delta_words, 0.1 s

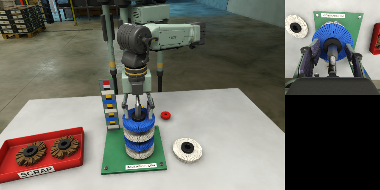R -24 369 464, 0 100 0, -100 0 -9, 63. Base. Camera 563, -1 54 84, 100 3 0

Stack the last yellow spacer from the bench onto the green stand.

R right 0 tipaway 0 open 1 B500500500
